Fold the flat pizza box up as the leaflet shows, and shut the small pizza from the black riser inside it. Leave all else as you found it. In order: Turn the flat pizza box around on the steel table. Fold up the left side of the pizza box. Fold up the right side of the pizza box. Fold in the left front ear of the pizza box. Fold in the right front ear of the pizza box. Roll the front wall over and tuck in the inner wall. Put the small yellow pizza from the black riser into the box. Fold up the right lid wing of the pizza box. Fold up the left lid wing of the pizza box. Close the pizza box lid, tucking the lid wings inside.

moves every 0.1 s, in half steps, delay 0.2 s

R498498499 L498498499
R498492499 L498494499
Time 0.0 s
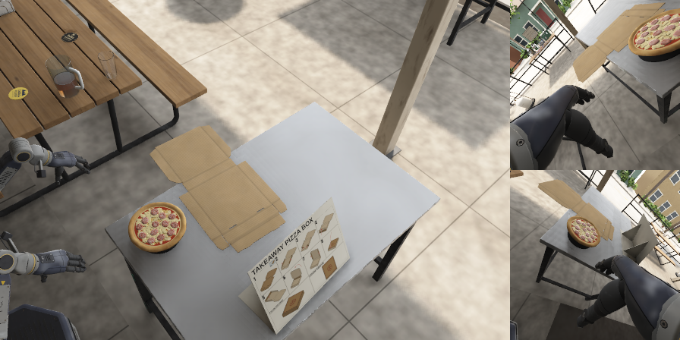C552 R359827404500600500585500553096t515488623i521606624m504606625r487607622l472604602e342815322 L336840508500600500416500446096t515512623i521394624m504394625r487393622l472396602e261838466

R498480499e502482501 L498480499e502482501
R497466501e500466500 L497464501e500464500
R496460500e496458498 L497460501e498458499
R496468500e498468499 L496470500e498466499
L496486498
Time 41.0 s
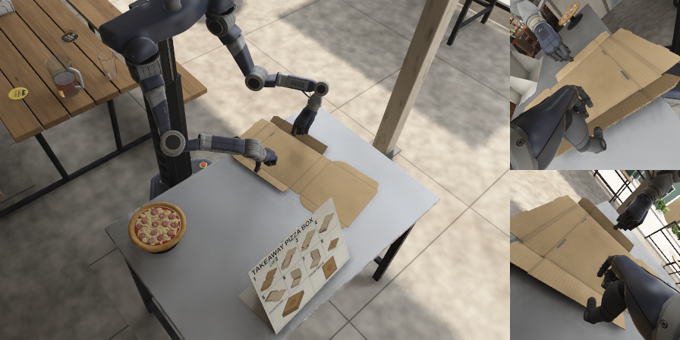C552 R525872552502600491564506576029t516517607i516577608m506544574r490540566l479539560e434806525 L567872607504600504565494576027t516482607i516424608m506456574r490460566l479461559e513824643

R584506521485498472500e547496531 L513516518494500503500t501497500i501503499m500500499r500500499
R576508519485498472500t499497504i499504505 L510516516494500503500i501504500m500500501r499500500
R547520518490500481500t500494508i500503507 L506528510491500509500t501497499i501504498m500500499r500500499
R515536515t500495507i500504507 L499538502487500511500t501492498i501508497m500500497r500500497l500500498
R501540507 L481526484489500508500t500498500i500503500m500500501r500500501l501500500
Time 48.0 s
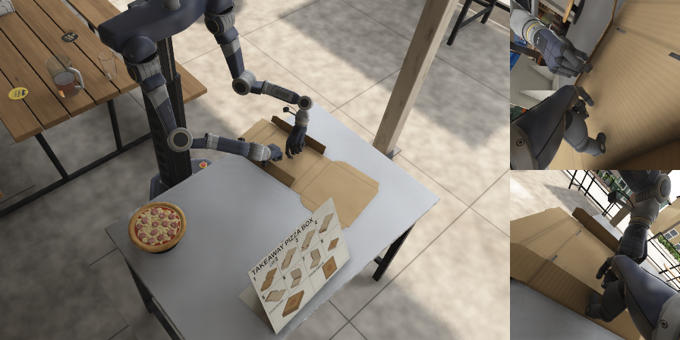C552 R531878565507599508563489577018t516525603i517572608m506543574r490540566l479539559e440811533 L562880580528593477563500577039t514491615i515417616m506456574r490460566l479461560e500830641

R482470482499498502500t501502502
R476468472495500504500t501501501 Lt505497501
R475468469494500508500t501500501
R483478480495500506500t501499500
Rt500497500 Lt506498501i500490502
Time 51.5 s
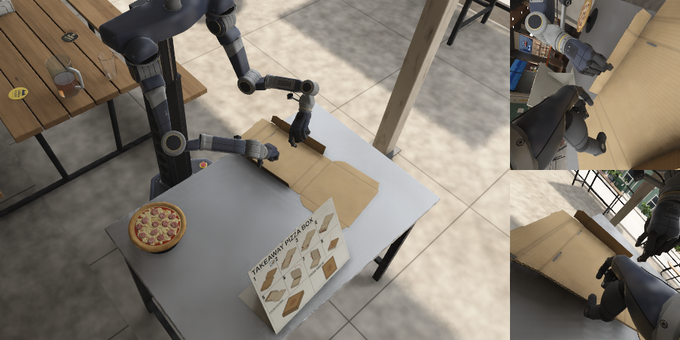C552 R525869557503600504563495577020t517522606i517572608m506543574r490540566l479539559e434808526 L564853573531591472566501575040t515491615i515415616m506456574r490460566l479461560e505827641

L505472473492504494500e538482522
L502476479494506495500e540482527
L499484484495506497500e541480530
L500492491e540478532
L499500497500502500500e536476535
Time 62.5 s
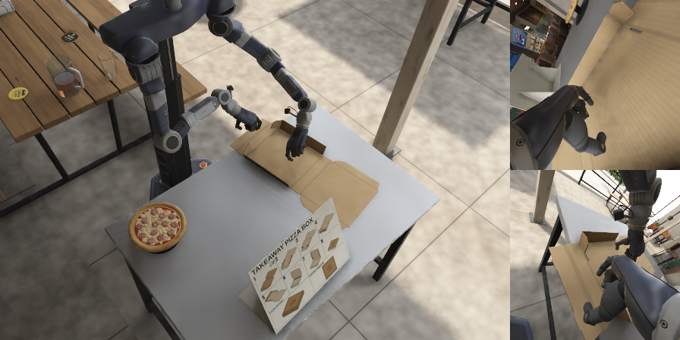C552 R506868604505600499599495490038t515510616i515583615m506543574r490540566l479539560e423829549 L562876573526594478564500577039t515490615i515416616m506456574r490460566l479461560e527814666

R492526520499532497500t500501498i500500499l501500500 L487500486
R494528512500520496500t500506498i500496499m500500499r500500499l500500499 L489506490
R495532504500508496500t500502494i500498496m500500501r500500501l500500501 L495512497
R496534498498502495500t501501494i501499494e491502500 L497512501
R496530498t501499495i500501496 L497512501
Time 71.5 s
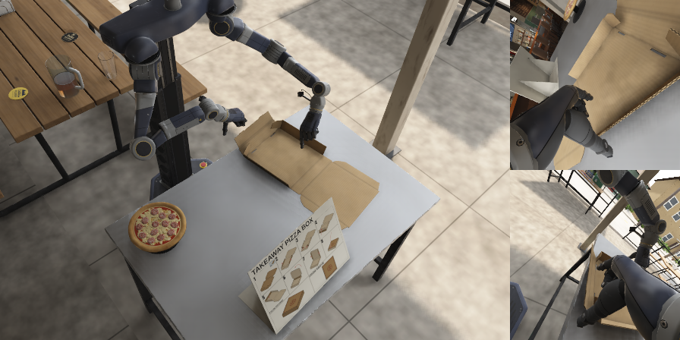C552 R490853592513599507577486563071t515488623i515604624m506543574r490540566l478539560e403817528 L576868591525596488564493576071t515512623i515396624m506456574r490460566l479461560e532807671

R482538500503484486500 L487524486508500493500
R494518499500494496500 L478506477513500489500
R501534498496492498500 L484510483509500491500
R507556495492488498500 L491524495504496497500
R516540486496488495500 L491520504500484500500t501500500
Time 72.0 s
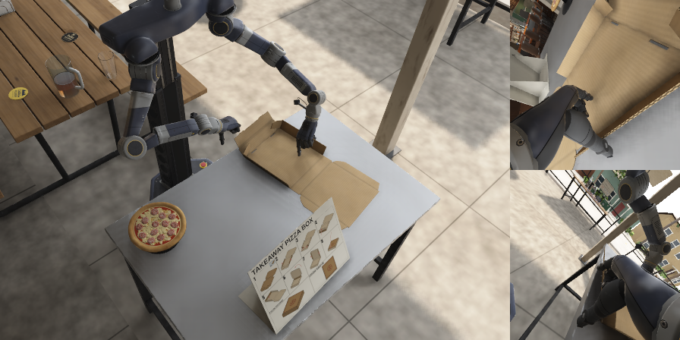C552 R486865592525596511563475574071t515488623i515604624m506543574r490540566l478539560e395811523 L573876588530595493564485576071t515512623i515396624m506456574r490460566l479461560e531809668

R525510477501490494500 L486518509503472499500
R527490469507490490500e522468475 L485516508505468498500i503499500
R525484468513492489500 L486516506505470498500
R525484465513492489500m500500501 L484514505505472498500t501498501i504500501e488510519
R525488470511492488500 L485514503505474498500e490506515
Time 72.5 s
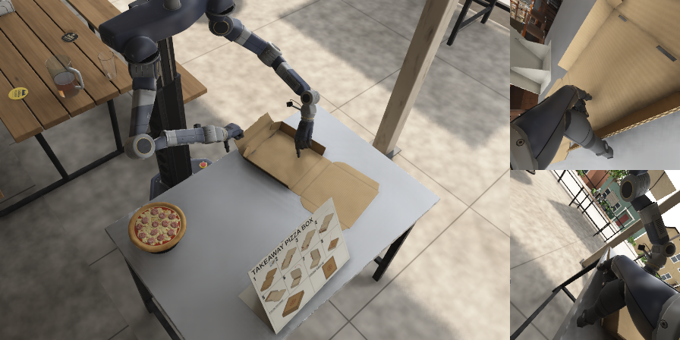C552 R491870588529595514553472580071t515488623i515604624m506543573r490540566l478539560e405804517 L571877589531595498548486587074t515514622i513394623m506456574r490460566l479461560e528812672

R524492472508492488500 L487514504504478500500i505502501
R524494472507492490500m500500503 L487514504504480500500t502497501
R528494472507490490500 L487514503507482499500i505503502
R537492467502488488500 L490514502507490499500i505504502
R540496476498488490500e539506502 Li505504502
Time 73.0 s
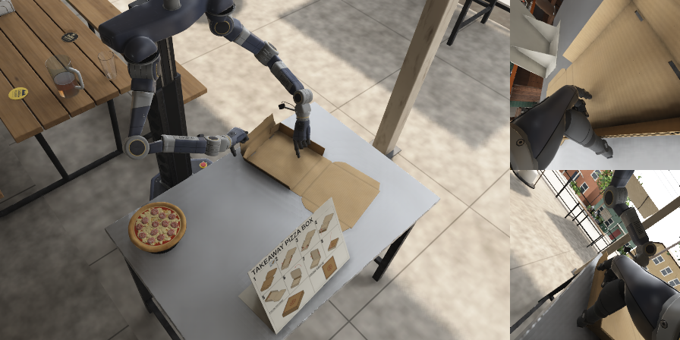C552 R498866580538589524543460581071t515488623i515604624m506544575r490540566l478539560e399812523 L568877590530595504528487595073t514512623i514392622m506456574r490460566l479461560e524815676

R535498498498492495500 Li505504502
R528500519m499500501 Lt502499500i505504502
R528502528500498500500 Li505504502
R527504525499504502500t496503501
R524508515496518503500
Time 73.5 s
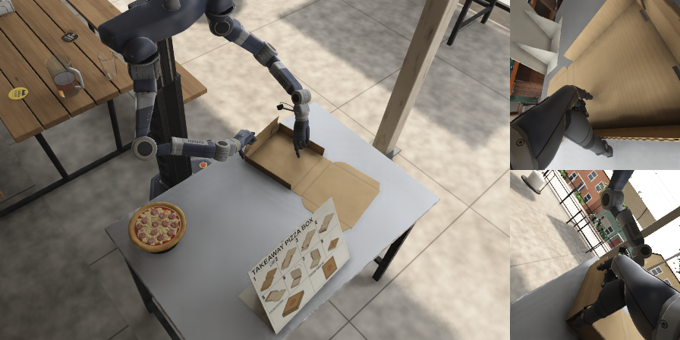C552 R507865578541587527534458584074t518485622i515604624m506543574r490540565l478539560e406815525 L568877589530595505526487596071t515512623i515394623m506456574r490460566l479461560e523815677

R518510509494528503500t495506502r500501502e504488488
R517514507489532508500t495508503e526458466
R517518507485530512500t495509503m500501502r499501503e560428450
R515516510486520511500t496509503r499501504e577422456 Lt502498500
R510516516489512508500t497509503m501501502e560450479 Lt502497500
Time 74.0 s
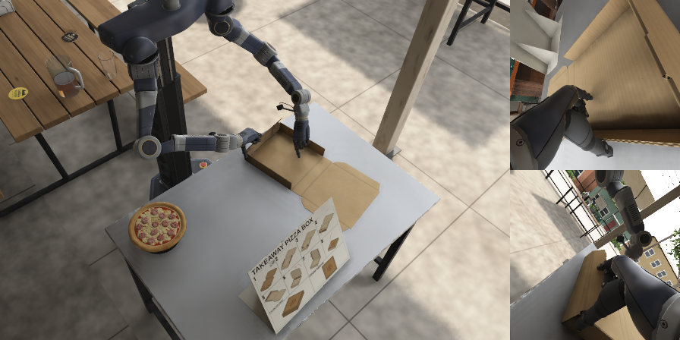C552 R512866578542590512554465577075t516484621i515605624m506543573r490540564l478539560e411810521 L568877589531595505525487596071t515512623i515395624m506456574r490460566l479461560e523815677

R511514514491510509500t499510503m501500500r500500504e533488501 Lt502497501i506501501
R512512508490512511500t502511504m500500499e505530521 Lt502498501
R512514504486514513500t503512504i499497501e494554533
R511518501483512516500t503512504r500500499 Lt503497501i507500501
R510522503482510518500t503512504i499495502r500500498
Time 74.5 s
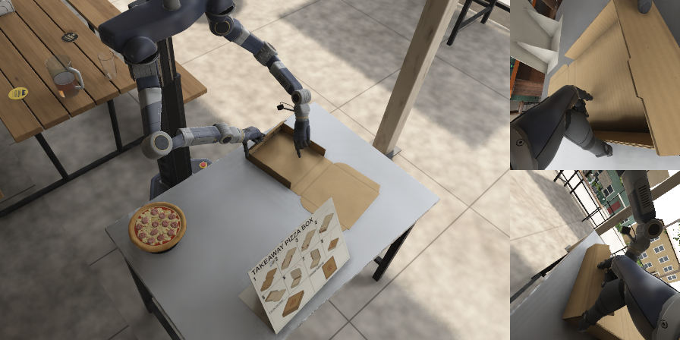C552 R514868580536593499564476573077t511485621i516609623m506544575r490540569l478539560e421800516 L569877590531595505525487596070t515511623i514396624m506456574r490460566l479461560e523815677

R509524505479508518500t503512504i500495502
R506524505479504518500i501494502 Lt502499500i507499500
R506524505485502517500t503513504 Lt502499500
R504520505i504492504 Li508498500
Rt501514504i505490505
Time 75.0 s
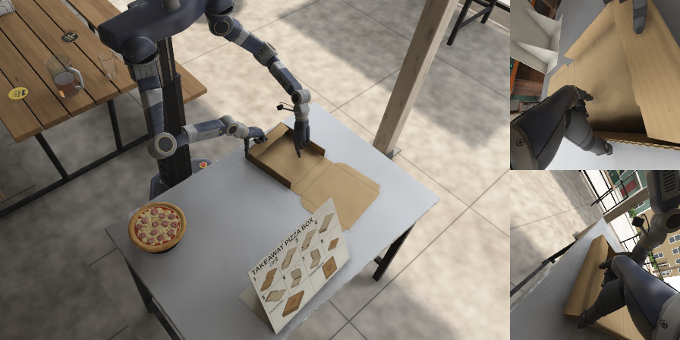C552 R515870579524596484570494572077t515485622i511610621m506544574r490540567l478539560e425807522 L568877589531595505524487596067t516509623i514397624m506456574r490460566l479461560e524815677

Rt501516504i506489505 Li508497500
Ri507488505 Lt501499500
Rt501517504i507487505 Li508497500
Rt500517504i507486505
Rt500518504i507485505
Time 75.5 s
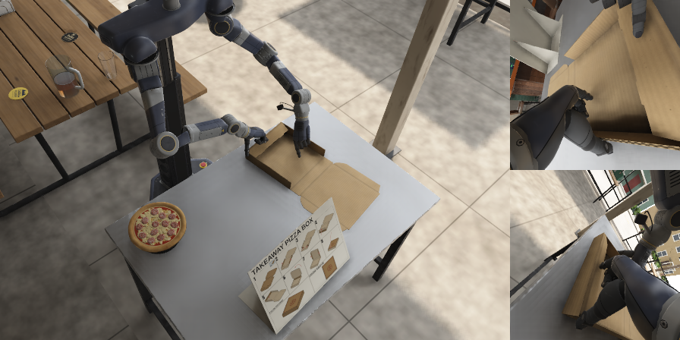C552 R516870579523596483570496571077t516485622i512610622m506544574r490540567l478539560e427807523 L568877590531595505524487596067t517508623i515395624m506456574r490460566l479461560e524815677

Rt499518505i506485506
Rt499519505i506484506
Ri506483506 Li508497499
Rt499521505i507482506 Lt500499500
hold
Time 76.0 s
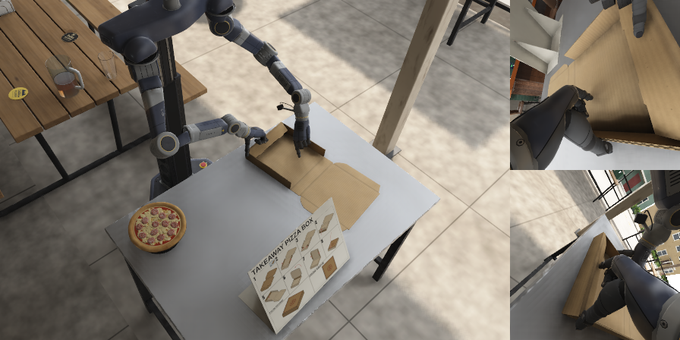C552 R516870579522596482571497571077t516484622i514609622m506544574r490540567l478539560e427807523 L568877590531595505524487596067t516507623i515395624m506456574r490460566l479461560e523815677

Rt498523506i506482506
Li508496499
Rt498524505i506482505
hold
Rt497525505i506487504
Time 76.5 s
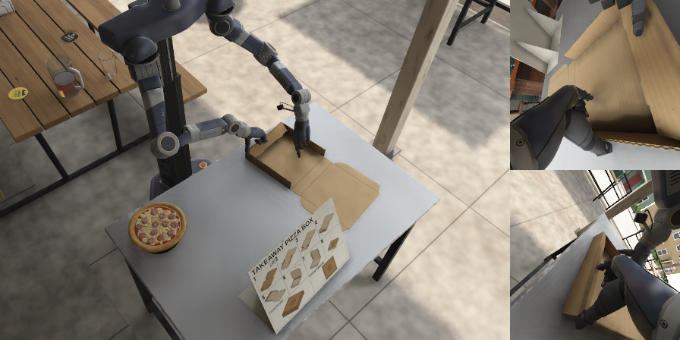C552 R516870579522596482571497570074t517485622i515604624m506544574r490540567l478539560e427808523 L568877590531595505524487596066t516507623i515395624m506456574r490460566l479461560e523815677

Ri506492503
Rt497524505i506494502 Li507496499
Rt497524505i506496502
Ri506497501 Li507495499
Ri505498501
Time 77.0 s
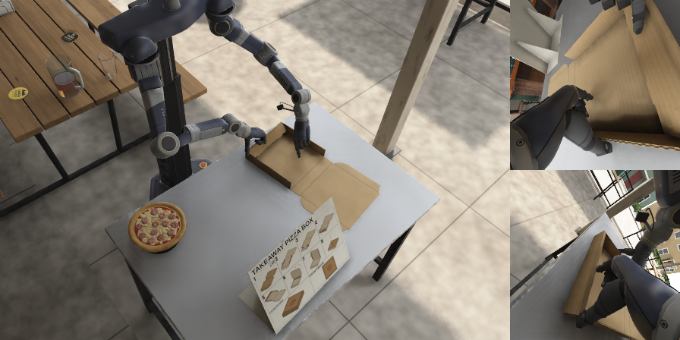C552 R516870578521596481572498570070t516487623i516599626m506544574r490540567l478539560e427808523 L568877590531595505524487596066t516507623i515395624m506456574r490460566l479461560e523815677

Rt496524505i505498501 Lt500501500
Ri505498501
Ri505499501
R495512509504502502500i505500500
R490512506507510504500i505501500 Lt501499500
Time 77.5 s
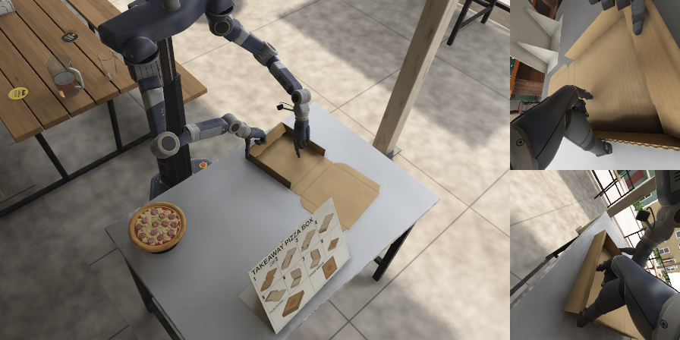C552 R515870578520596480572499570070t515488623i516601625m506544574r490540567l478539560e427807523 L568877590531595505524487596068t515508623i515393623m506456574r490460566l479461560e523815677

R487512503508516506500 Li507498499
R486512502508520506500t501521503i504495502 Li507498500
R485512508507524504500t504518503
R485512515504530500500t507508502i500493503 Lt501500500
R485510519503534499500t509495500i498493502 Lt501501501i506500501
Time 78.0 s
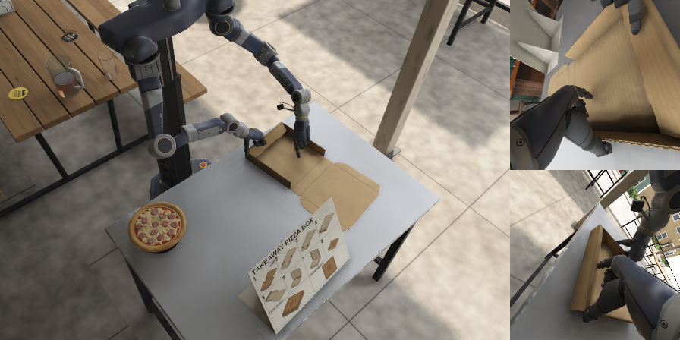C552 R513871577514597482582498558062t506499625i518608623m506544574r490540567l478539560e423812525 L568877590531595505525487596068t516507623i516393623m506456574r490460566l479461560e523815677

R485508519503536499500t508492499i497495501 Lt500503501i505501501
R488506519501538498500t507492499i498495501 Lt499503500i503502501
R490504515501538498500t505503501i500496501r500500499e488538554 Lt499502500i503504502
R491504509500538500500t502519503i501482504m500500497r500500497l501500498 Lt500501499i503505502
R492504507500538500500t501528502i501474503l501500497 Li502506503
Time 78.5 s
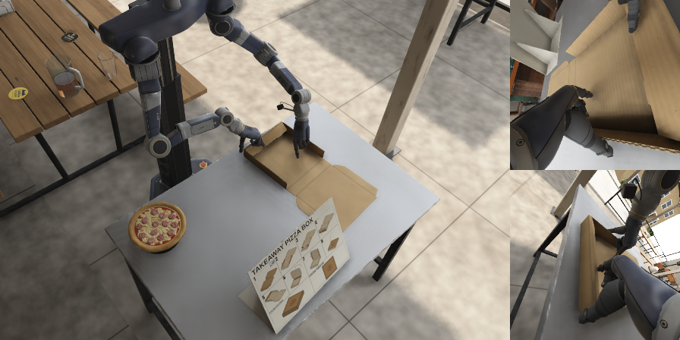C552 R510872581510598481596496528065t514492624i514601625m506544574r490540567l478539560e415825538 L568877590530595505525487596074t515512623i518389622m506456574r490460566l479461560e523815677

R494502508500538500500t501528501i502471503m500500497r500500497 Li501507503
R495502509500538500500t501521499i502473501m500500497r500500497l501500497 Lt501496501i501508503
R494504511500538500500t501512498i503479499m500500497r500500497 Lt501495502i501508503
R494504511500538500500t500486498i501505497m500499503r500500502l500500502 Lt501494503i500509503
R495504509499536502500t499479498i501511495r500501503 Lt501493503i500510504
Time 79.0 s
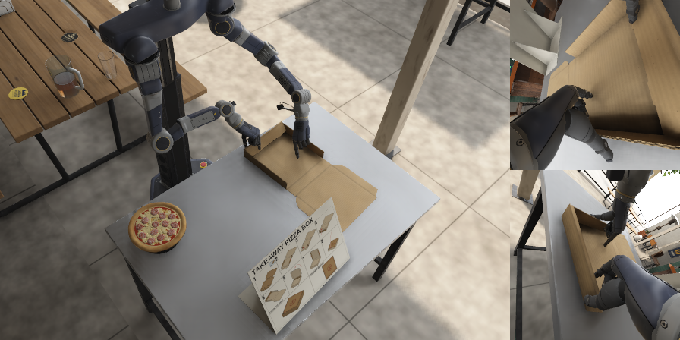C552 R510872582504598479600495493022t516526626i514582629m506544570r490540563l479539556e415832551 L568877590530595505526487596078t514516621i517390622m506456574r490460566l479461560e523815677

R499502506496532503500t499483499i501506494 Lt502494503i500511504
R504500505495532502500i501501496m500501502r500500502l500500502 Lt502495502i500512504
R506500505497532501500t500503500i501497499 Lt503494502
R505500503497524501500t500508500i500491503m500501500r500499500l501500500 Li501512504
R504500500497514501500t500511499i500489503m500500497r500500497l500500498 Lt503496501
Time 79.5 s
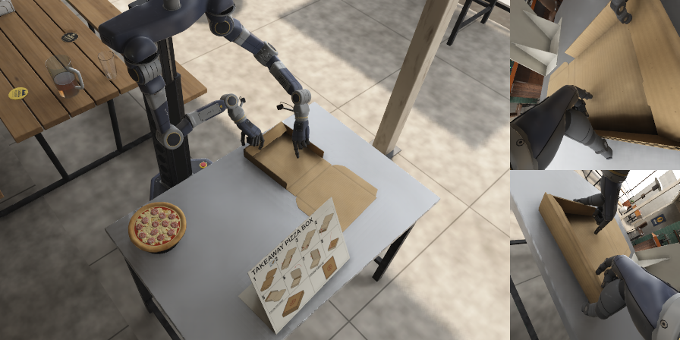C552 R510872583495597476592495462042t515509625i515589622m506543574r490541566l479539559e424832557 L567877589530595504527487596074t514513623i515392623m506456574r490460566l479461560e524815677

R504500497496510503500i500489502 Li501512504
R503502499496508503500m500500497l500501498 Li501512504
R503502499496506503500t500501500r500501498 Lt502500501
R503502499499506502500 Li501512504
R504502497499508502500t500504500i501492500
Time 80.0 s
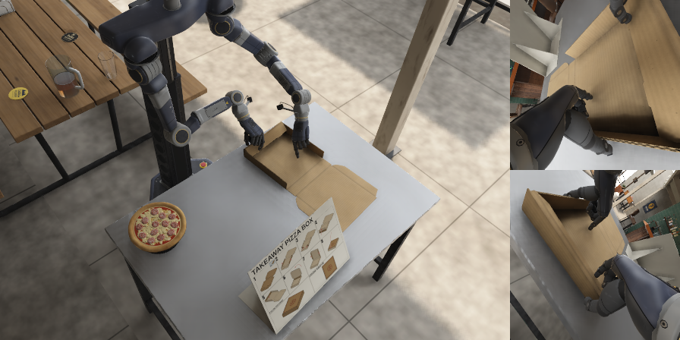C552 R511872583491596473587495451027t515521624i515582625m506544571r490540563l478540557e432830558 L567877589530595504527488596070t515510623i515394623m506456574r490460566l479461560e523815677

R504502497496508503500i501492500
R504504497496508503500t501505500i501492500
R503504499497506501500t500503500
R503502499497506501500l500500499 Lt502494502i502512504
R504502497498508504500
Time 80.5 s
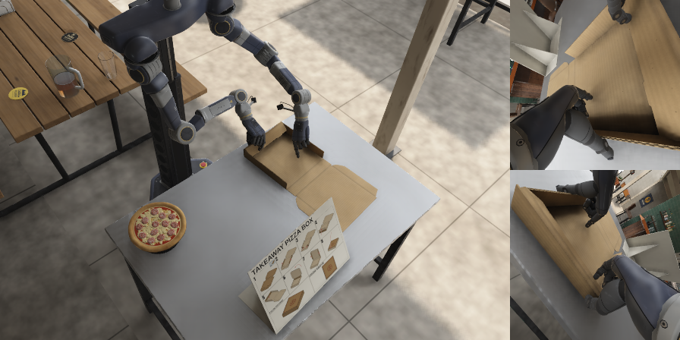C552 R513872582487595471584495446020t515525624i515576625m506544571r490541562l479540557e437828560 L567877589530595505526487596074t516515622i515394623m506456574r490460566l479461560e524815677

R505502496500506504500t500504499i500493499 Lt503493502
R505504494502502505500t500505499l501500500
R506506492503500506500t501507499 Lt503492502
R509506491503500506500t501508499 Lt502493502
R506506492502500505500t501510498 Lt501494502
